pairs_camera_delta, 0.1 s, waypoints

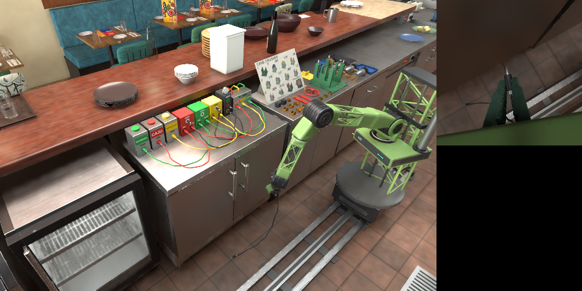R 362 312 2009, -5 42 91, 90 -37 22, 12. Base. Camera 1913, -1 -79 -61

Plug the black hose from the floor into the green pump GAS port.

position x=+5 y=-64 z=-45 rotation rx=-0.9 ry=-3.0 rz=-3.2 grip=-12 | base forward=+0 left=+0 turn_left=+0.0
